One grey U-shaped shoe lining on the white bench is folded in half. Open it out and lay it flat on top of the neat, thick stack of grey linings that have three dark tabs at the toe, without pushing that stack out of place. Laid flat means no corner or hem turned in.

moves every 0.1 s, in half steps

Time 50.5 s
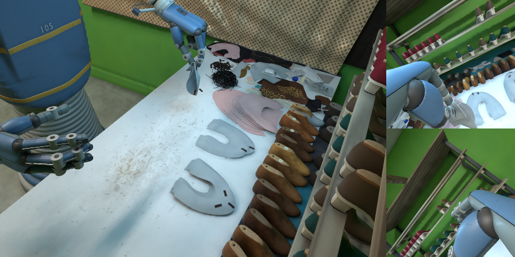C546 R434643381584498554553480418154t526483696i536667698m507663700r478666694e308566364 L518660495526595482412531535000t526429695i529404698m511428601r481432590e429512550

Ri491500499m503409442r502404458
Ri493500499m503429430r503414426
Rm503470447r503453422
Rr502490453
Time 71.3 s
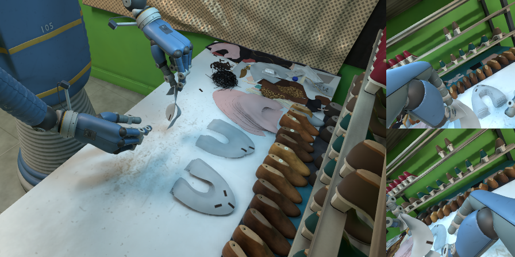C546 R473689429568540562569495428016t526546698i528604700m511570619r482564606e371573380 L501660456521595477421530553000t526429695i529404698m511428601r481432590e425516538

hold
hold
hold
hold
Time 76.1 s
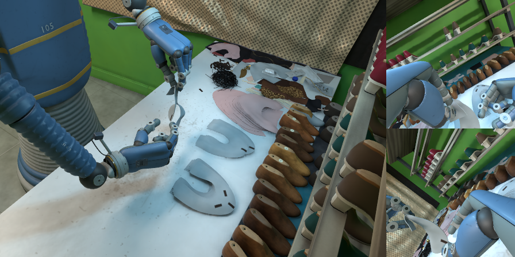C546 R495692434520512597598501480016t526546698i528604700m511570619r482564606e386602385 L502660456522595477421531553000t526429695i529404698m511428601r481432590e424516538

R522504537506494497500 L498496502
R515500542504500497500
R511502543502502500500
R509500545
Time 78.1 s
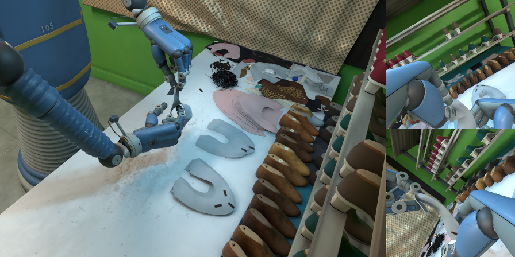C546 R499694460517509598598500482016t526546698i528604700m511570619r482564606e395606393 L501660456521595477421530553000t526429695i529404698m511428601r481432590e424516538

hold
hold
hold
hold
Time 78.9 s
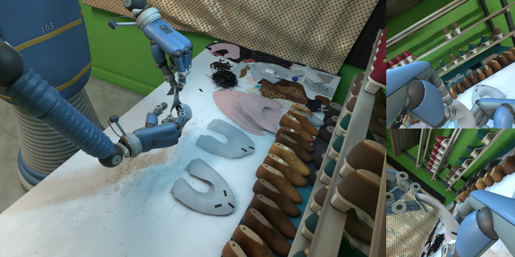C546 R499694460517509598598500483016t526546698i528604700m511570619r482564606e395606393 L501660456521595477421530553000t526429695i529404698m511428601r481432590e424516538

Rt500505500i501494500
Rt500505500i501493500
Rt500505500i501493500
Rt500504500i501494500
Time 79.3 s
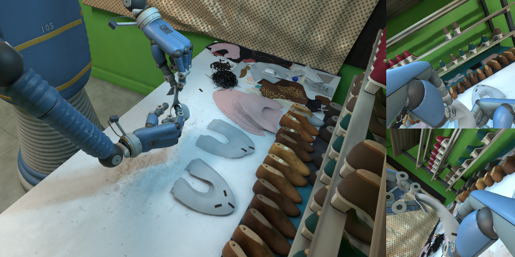C546 R499694460517509598598500483005t527552698i529596701m511570619r482564606e395606393 L501660456521595477421530553000t526429695i529404698m511428601r481432590e424516538

R500496502t500504500i501494500
Rt500505500i501494500
Rt499505500i500494500
Rt499505500i500494500
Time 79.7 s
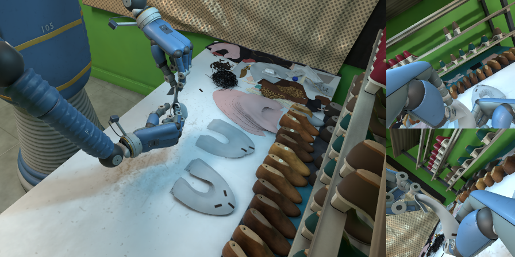C546 R499694460517509598598500483000t527556698i530589701m511570619r482564606e395606394 L501660456521595477421530553000t526429695i529404698m511428601r481432590e424516538

Rt500505500i501493500
Rt500505500i501493499
R498496502t500505500
R500494502t500507500
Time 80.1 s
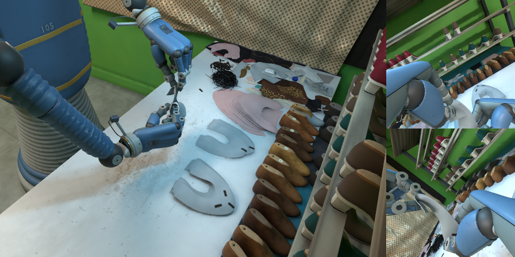C546 R499694460517509598598500483000t526560699i530585701m511570619r482564606e395606394 L501660456521595477421530553000t526429695i529404698m511428601r481432590e424516538

R502492500t501512496i502487496m500500499r500500499
R502492500t503524491i505474490m500500495r500500495
R502492500t504535485i507462483m500499495
R500492502m500499495r500500495
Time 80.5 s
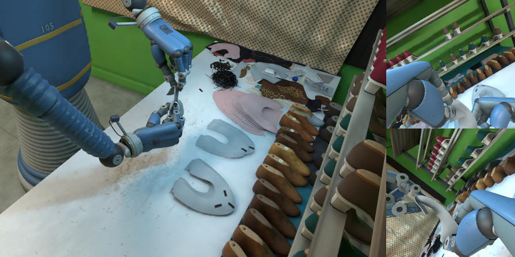C546 R500693459517509598598500483000t528561699i533583701m511570615r482564602e395606394 L501660456521595477421530553000t526429695i529404698m511428601r481432590e424516538

R500492502m500500495r500500495
R500494502m500500495
Rm500500495r500501496
Rm500500495r500501496
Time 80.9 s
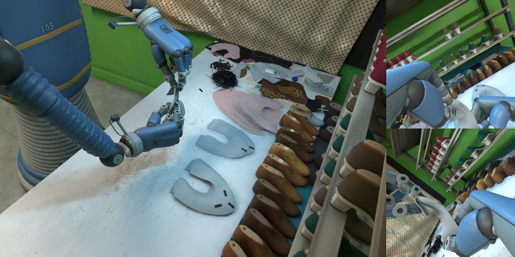C546 R500692459517509598598500483000t527561699i531583700m511569609r482565597e395605394 L501660456521595477421530553000t526429695i529404698m511428601r481432590e424516538

Rm500500495r500501496
Rm500500495r500501496
R500494498496500499500m500501496r500501497 L498498502496502499500
R499490492491502495500m500502497r500502497 L499498504493502497500
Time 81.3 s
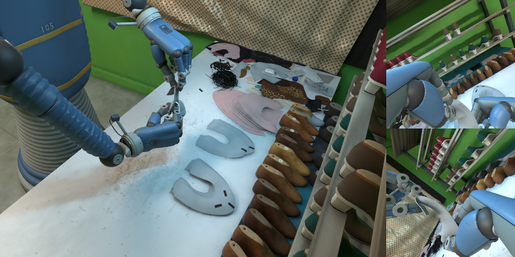C546 R500692459518510598598499482000t527561699i531583700m511570602r482566592e395605394 L501660455522595476421531553000t526429695i529404698m511428601r481432590e425516538

R499484482482504491500m500502498r500502498 L497498505493502497500
R498480474474506486500m500502499r500502498 L497496505493502497500
R497476468469506481500 L496496503491502497500
R497476468467506481500 L499498504491502495500
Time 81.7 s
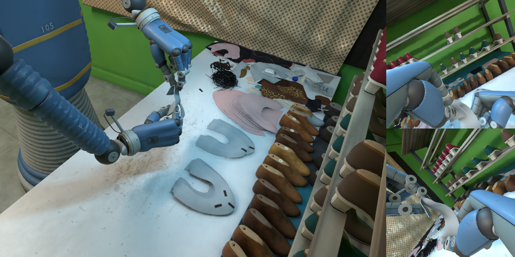C546 R501690453523524594597486480000t527561699i531583700m511572601r482569590e392598391 L501659456524593472423536552000t526429695i529404698m511428601r481432590e429516541

R497476468467504481500 L499500504491502495500
R499474468467506481500e481474485 L499500504491502497500
R497476468467506481500 L499498504490504498500
R497476468469506481500 L499498504490504498500
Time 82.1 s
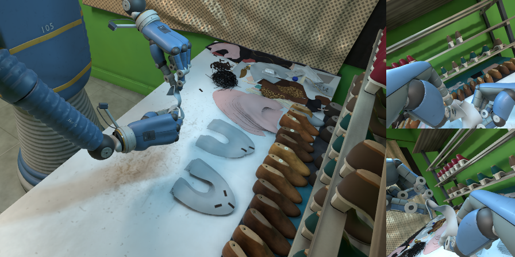C546 R501687447531540586593470480000t526561698i531583700m511572601r482569590e387590388 L501660456526590466425541552000t526429695i529403698m511428601r481432590e435518543

R497476468469506481500 L497498507491502495500
R497476470468504479500 L499498504491502495500
R500476472468504479500 L499498504491502495500
R504476473470504476500 L499500504491502497500
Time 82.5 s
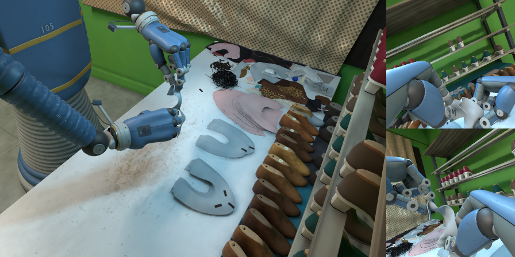C546 R501684440541552575587454485000t526561698i531583700m511572601r482569590e383584385 L501659456528587460427546550000t526429695i529403698m511428601r481432590e440520545

R511474478476504473500 L499500504491502497500
R517470481479504471500 L499500504491504497500
R524468484483502468500 L499498504491504495500
R530466487485502466500 L499500506491502495500
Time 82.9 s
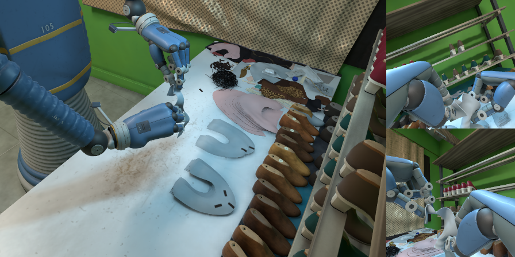C546 R506679435553553566577436491000t526561698i531583700m511572601r482569590e381584384 L501660456529585455429550549000t526429695i529403698m511428601r481432590e445522546

R531468489486500464500 L499500504491502497500
R531468489486500464500 L499500504490502498500i504526490
R529470490486500464500 L499498504491504497500
R529468490487502466500 L499500504491502495500
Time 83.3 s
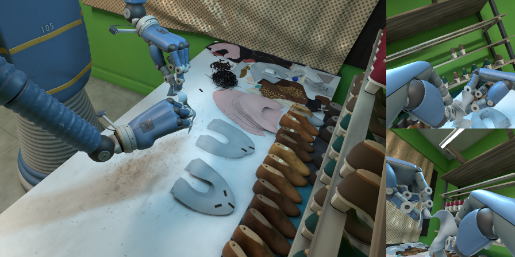C546 R512674433563547562562422497000t525561698i531583700m511572601r482569590e383590384 L501660456530582451430554547000t526429695i529403698m511428601r481432590e449525547

R521476491490502473500 L498496502493502497500
R515480494493502481500 L498498502494502499500
L498498502
R502494502499500494500
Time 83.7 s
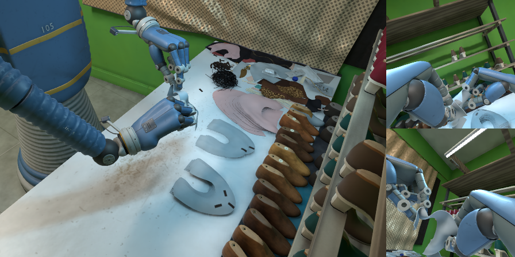C546 R516670431569542559551414501000t525561698i531582700m511572601r482569590e384594384 L501660456531579447432557546000t526429695i529403698m511428601r481432590e452527548

hold
R498496502502502498500
R498496502
hold
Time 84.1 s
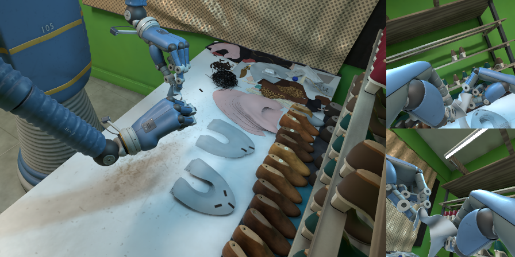C546 R516670431570540559550413500000t525561698i531582700m511572601r482569590e384595384 L501660456531579447432557546000t526429695i529403698m511428601r481432590e453528548

hold
L498496502500500498500
hold
R498496502498500500500
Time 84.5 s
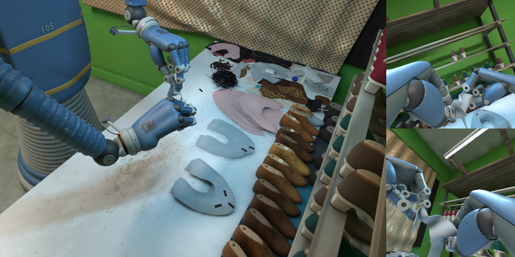C546 R516670431570540559550413500000t525561698i531582700m511572601r482569590e384595384 L501660456531579447432557546000t526429695i529403698m511428601r481432590e452528547

hold
hold
R498498502
hold
